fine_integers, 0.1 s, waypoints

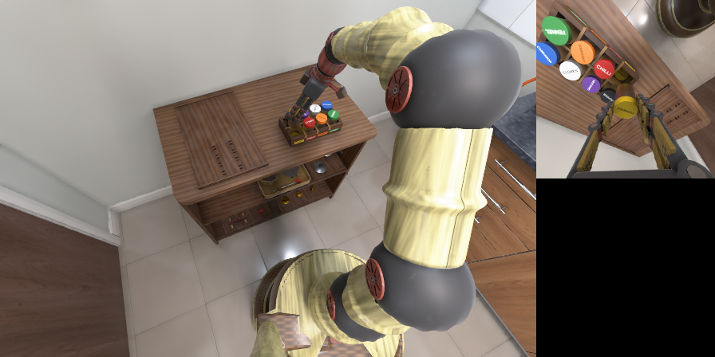R 642 78 919, 12 31 -94, -92 40 1, 43. Camera 42 190 1536, 47 -1 -88, -2 -100 0
64230,7767,91890,-15635,23819,2829,4350

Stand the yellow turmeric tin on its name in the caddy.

64573,6359,89271,-15499,23884,2732,3670
